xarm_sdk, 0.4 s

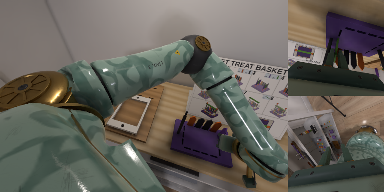R 147 -299 538, 54 37 -76, -69 -32 -65, 34. L 490 43 901, 48 33 -81, -58 81 -2, 13. Base. Head 54 47. Camera 115 64 1370, 40 55 -73, 81 -59 0
right.set_servo_cartesian([147.4, -298.5, 537.7, -139.5, 5.0, -61.0])
right.set_gripper_position(261)
left.set_servo_cartesian([489.7, 43.4, 901.1, -178.9, 35.5, -143.7])
left.set_gripper_position(99)
base.move(0.0, 0.0, 0.0)
head.move(53.8, 46.7)

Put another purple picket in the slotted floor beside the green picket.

right.set_servo_cartesian([147.1, -298.5, 537.9, -139.5, 5.0, -61.0])
left.set_servo_cartesian([487.4, 46.3, 929.6, -178.9, 35.4, -143.7])
base.move(0.0, 0.1, 0.0)
